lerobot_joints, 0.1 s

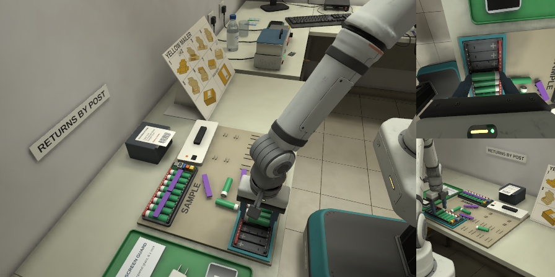R joints -32 39 108 -3 30 -49, 508 273 800, 5 0 -100, 99 -11 5, 64. Torso joints 456. Base. Camera 515 664 1408, 20 -72 -66, -97 -23 -5
{"j1.pos": -32.1, "j2.pos": 39.1, "j3.pos": 108.0, "j4.pos": -3.5, "j5.pos": 30.4, "j6.pos": -48.7, "grip.pos": 58, "t1.pos": 456.5, "forward.pos": 0.0, "left.pos": 0.0, "turn_left.pos": 0.0}

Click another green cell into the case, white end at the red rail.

{"j1.pos": -31.3, "j2.pos": 40.4, "j3.pos": 106.1, "j4.pos": 0.0, "j5.pos": 33.3, "j6.pos": -52.5, "grip.pos": 50, "t1.pos": 456.5, "forward.pos": -0.1, "left.pos": 0.0, "turn_left.pos": 0.0}
